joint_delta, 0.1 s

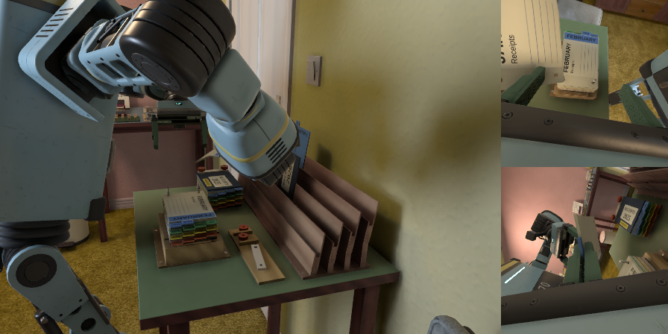R joints 60 106 -86 126 15 49 -74, 293 -314 251, 39 91 -11, 36 -26 -89, 3. L joints 88 13 -85 112 -84 54 -29, 256 -144 225, -38 -64 -67, -86 51 0, 110. Torso joints 487. Base. Camera -246 -952 470, 64 70 -31, 74 -67 2

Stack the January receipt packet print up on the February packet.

R478525402501574569421497
